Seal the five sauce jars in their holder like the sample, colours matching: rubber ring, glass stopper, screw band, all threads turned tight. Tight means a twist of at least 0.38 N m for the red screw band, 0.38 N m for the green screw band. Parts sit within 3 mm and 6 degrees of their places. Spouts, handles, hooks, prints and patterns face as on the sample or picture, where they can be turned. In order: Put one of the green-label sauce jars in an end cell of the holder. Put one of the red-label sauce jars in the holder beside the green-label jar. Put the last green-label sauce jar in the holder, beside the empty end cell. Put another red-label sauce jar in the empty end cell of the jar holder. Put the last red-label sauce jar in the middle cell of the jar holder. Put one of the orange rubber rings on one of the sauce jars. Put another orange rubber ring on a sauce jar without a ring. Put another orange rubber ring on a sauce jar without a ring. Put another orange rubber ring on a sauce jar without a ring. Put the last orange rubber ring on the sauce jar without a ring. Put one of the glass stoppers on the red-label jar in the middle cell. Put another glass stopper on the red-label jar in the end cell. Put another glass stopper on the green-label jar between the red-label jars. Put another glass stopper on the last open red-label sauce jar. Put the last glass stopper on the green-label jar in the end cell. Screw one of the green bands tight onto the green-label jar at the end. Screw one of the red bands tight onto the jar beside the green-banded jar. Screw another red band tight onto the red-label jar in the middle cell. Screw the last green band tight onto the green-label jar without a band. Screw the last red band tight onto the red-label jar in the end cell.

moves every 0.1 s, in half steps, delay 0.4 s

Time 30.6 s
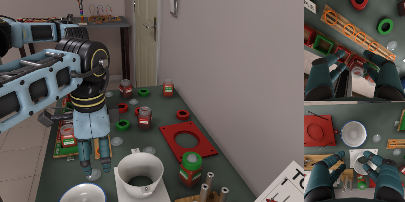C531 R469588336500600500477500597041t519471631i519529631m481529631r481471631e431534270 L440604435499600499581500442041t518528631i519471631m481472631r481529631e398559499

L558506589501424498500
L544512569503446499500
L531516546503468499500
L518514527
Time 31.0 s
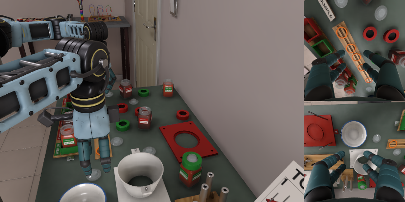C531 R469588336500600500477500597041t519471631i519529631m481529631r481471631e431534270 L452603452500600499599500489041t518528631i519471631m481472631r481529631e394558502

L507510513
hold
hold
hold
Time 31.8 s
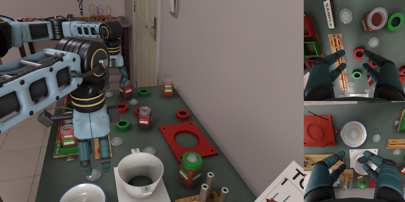C531 R469588336500600500477500597041t519471631i519529631m481529631r481471631e431534270 L460606464500600500598500519041t518528631i519471631m481472631r481529631e394559502

B538516500
B546519500
B548521500
B544519500
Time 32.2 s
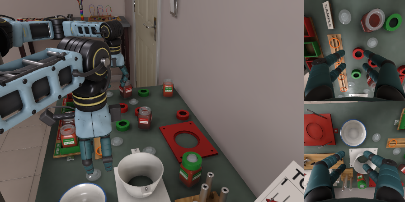C531 R473587338500600500478500597041t519471631i519529631m481529631r481471631e436534273 L463605466501600500598499519041t518528631i519471631m481472631r481529631e398559505

B535515500
B523510500
hold
hold
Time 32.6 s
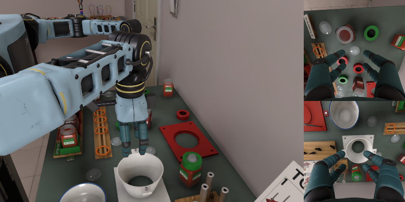C531 R491588353499600500478500597041t519471631i519529631m481529631r481471631e452534286 L482606480500600499598501519041t518528631i519471631m481472631r481529631e415559518

hold
hold
hold
hold
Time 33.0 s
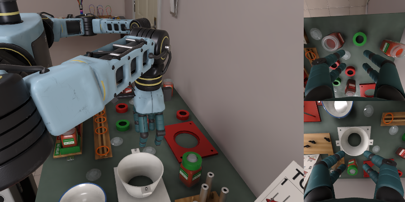C531 R495588356500600500477500597041t519471631i519529631m481529631r481471631e457534289 L486606484500600499598500519041t518528631i519471631m481472631r481529631e419558522

hold
hold
hold
hold
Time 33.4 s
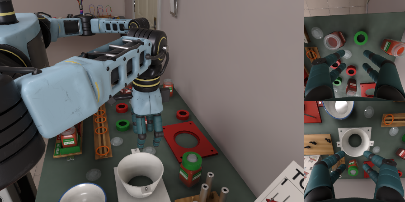C531 R496588356500600500477500597041t519471631i519529631m481529631r481471631e457534290 L486606484500600500598500519041t518528631i519471631m481472631r481529631e420559522

hold
L523496507
L549494513
L580490519
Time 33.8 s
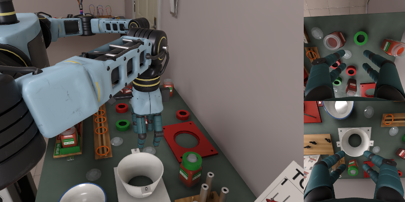C531 R495588356500600500478500597041t519471631i519529631m481529631r481471631e457534290 L486605483500600500598500519041t518528631i519471631m481472631r481529631e420559522

L599488525
L613488529
L615490530
L608494529
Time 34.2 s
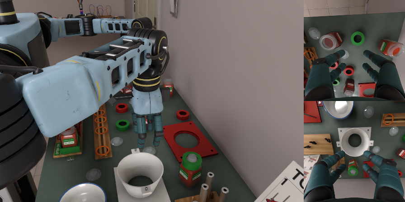C531 R495588356500600500478500597041t519471631i519529631m481529631r481471631e457534290 L492605485500600499598500519041t518528631i519471631m481472631r481529631e424559520

L595498525
L573506519
L549512513
L527512509504500497500
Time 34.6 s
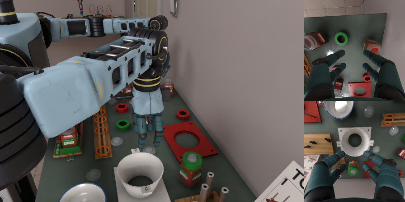C531 R495588356500600500477500597041t519471631i519529631m481529631r481471631e457534290 L509604489499600499598501519041t518528631i519471631m481472631r481529631e436557511

hold
hold
hold
hold
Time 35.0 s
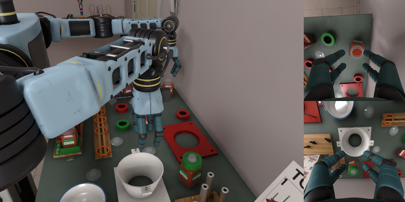C531 R495588356500600500478500597041t519471631i519529631m481529631r481471631e457534290 L519605492499600499598501519041t518528631i519471631m481472631r481529631e444556504

L500512500
L500526500
L498542499
L498548499
L498542499
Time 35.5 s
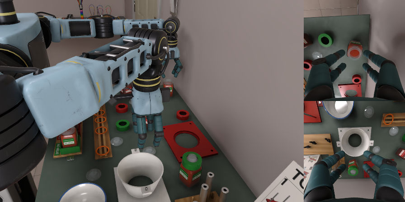C531 R495588356500600500478500597041t519471631i519529631m481529631r481471631e457534290 L520606492500600500598500519041t518528631i519471631m481472631r481529631e444557503

L498528499
hold
hold
hold
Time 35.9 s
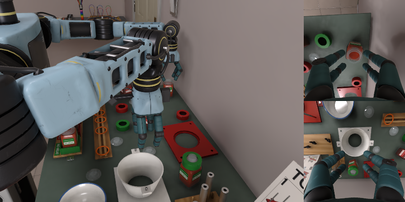C531 R495588356500600500478500597041t519471631i519529631m481529631r481471631e457534290 L520612492500600500598500519041t518528631i519471631m481472631r481529631e444559503

L497500501
hold
hold
Lt500488500i500512500m500511500r500489500
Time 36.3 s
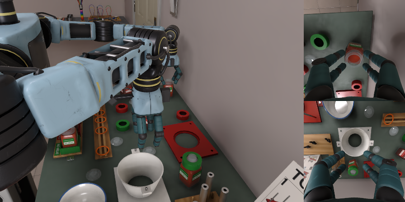C531 R495588356500600500478500597041t519471631i519529631m481529631r481471631e457534290 L520614492500600500598500519041t518528631i519471631m481472631r481529631e444560503

hold
Lt500495500i500508500m500508500r500492500
L498498499498500499500t500497498i500506498m500504498r500496498
Lt500492496i500513494m500512495r500489495
Lt500490496i500516494m500514495r500485495
L496488500r500486495
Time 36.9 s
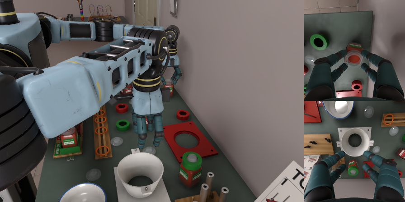C531 R495588356500600500478500597041t519471631i519529631m481529631r481471631e457534290 L520614492500600500598500519028t518521632i519477632m481478631r481522631e444560503

L494468499500498500500
L486444484
L472424462500494500500
L456418436500492500500t500490497i500517494m500515495r500485495
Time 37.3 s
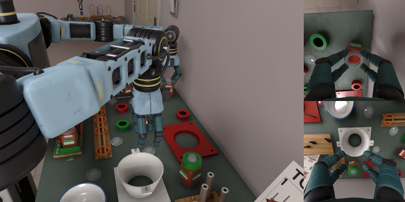C531 R495588356500600500478500597041t519471631i519529631m481529631r481471631e457534290 L520615492500600500598500519026t518520630i519478631m481479630r481521630e444560503

L444424414500490500500t500488496i500519493m500517494r500483494
L434440398500490500500t500487495i500521491m500519492r500480492
L428454388500490500500
L425462385499490502500
